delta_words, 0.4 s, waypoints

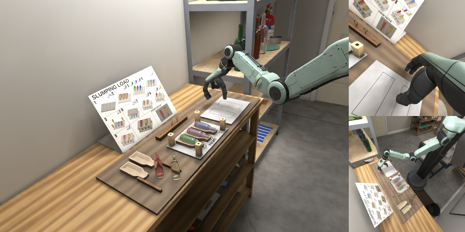R 172 609 1228, 13 99 -10, -80 16 57, 79, tips 19 7 149, 30 106 150, 8 105 150, -13 48 80. Base. Camera 697, -5 50 86, 100 10 0

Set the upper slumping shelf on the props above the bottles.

R right 2 down 46 near 3 tipaway 0 open 1t500500500i500500500m500500500r500500500 B500500500
